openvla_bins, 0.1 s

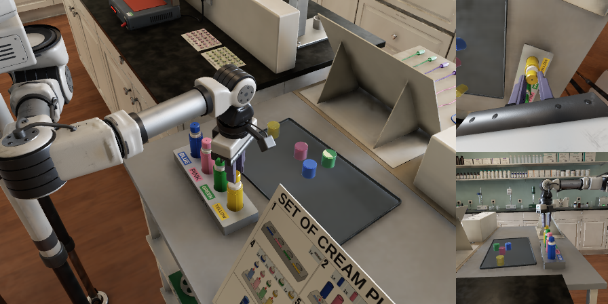R 16 44 916, 2 74 67, -51 59 -63, 23. Base. Camera 1654, -3 -74 -67

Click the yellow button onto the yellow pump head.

128 129 129 128 128 128 32 128 128 128
